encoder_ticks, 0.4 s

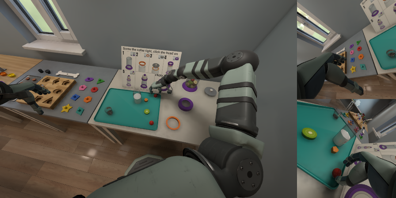R joints 121 41 24 94 5 -20 -83, 540 -232 48, 0 0 -100, 59 81 0, 40, tips 13 13 105, 20 66 105, 6 65 105, -8 34 55. L joints 161 54 47 118 69 -11 -31, 462 279 299, 0 -1 -100, -100 0 0, 81, tips 13 10 103, 18 -89 104, 3 -89 105, -11 -90 102. Torso joints 669. Base. Head -20 54. Camera 123 -25 613, 55 -20 -81, -34 -94 0
3421,2515,2322,3112,2103,1820,1107,40,13,13,105,20,66,105,6,65,105,-8,34,55,3885,2662,2586,3387,2828,1924,1691,81,13,10,103,18,-89,104,3,-89,105,-11,-90,102,669,0,0,2048,1820,2663

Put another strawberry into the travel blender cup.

3367,2511,2324,3092,2070,1838,1096,35,13,15,105,20,64,105,5,65,105,-8,34,56,3885,2663,2586,3388,2828,1924,1691,81,13,10,103,18,-89,104,3,-89,105,-11,-90,102,669,0,0,2048,1820,2662
